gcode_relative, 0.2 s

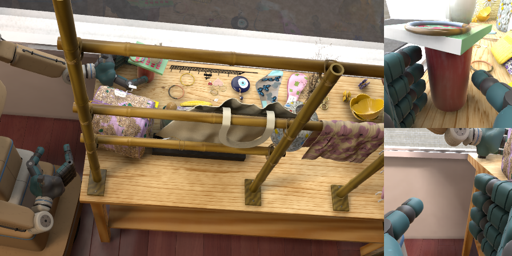R 217 107 734, -9 99 -7, 100 9 3, 77, tips 0 -54 180, 43 49 183, 14 49 183, -14 49 183, -43 49 183. L 462 499 809, 93 35 -11, 35 -94 0, 75, tips 0 52 180, 43 -49 184, 14 -49 184, -14 -49 184, -43 -49 184. Camera 646 -526 2448, 3 44 -90, 98 15 11

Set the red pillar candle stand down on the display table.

T1 G91 G1 X0.0 Y0.0 Z0.0 A0.0 B0.0 C0.0 S76.7
T2 G91 G1 X0.0 Y0.0 Z0.0 A0.0 B0.0 C0.0 S77.6
T2 M100 (thumb) 0.0 -1.8 1.0
T2 M100 (index) 0.0 2.1 0.0
T2 M100 (middle) 0.0 1.1 0.0
